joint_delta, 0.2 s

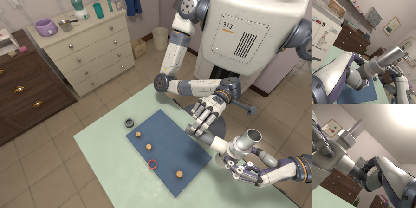R joints 36 3 -73 117 -62 -97 55, 496 35 1081, 85 -21 -49, 49 -4 87, 24, tips 13 25 124, 23 64 125, 6 65 126, -10 43 56, -22 41 51. L joints 17 55 -15 115 106 -43 41, 500 155 1079, -14 -96 -23, -99 12 8, 44, tips 10 -15 124, 23 -74 125, 6 -76 125, -10 -42 56, -22 -41 51. Torso joints 716. Base. Camera 720 55 1529, -44 -35 -83, -57 82 -4

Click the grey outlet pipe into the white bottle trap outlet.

R500501499500499500500485t501500500i501500500m499500500r500500500l501499501 L500501501500500499501485t507459488i498519495m499519494r500500500l501501500 B500500500
